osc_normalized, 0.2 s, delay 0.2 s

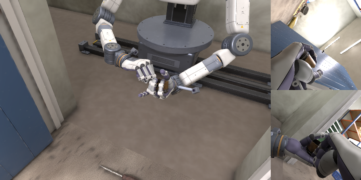R 573 72 286, 35 69 -64, 10 65 75, 0, tips 21 44 80, 17 49 125, 6 43 75, -10 40 67, -22 38 60. L 597 101 352, 31 -18 93, -94 7 32, 14, tips 15 -28 124, 22 -53 99, 3 -62 115, -12 -51 95, -37 -120 88. Base. Camera 1093 230 746, -68 -30 -67, -41 91 1

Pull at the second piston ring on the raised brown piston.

[0.000, 0.000, 0.000, 0.000, 0.000, 0.000, 1.00, 0.000, 0.000, 0.000, 0.005, -0.010, -0.009, 0.000, 0.000, 0.000, 0.000, 0.000, 0.000, 0.000, 0.000, 0.000, 0.000, 0.000, 0.000, 0.000, 0.000, 0.000, 1.00, 0.000, 0.000, 0.000, 0.000, 0.000, 0.000, 0.000, 0.000, 0.000, 0.000, 0.000, 0.000, 0.000, 0.000, 0.000, 0.000, 0.000, 0.000]
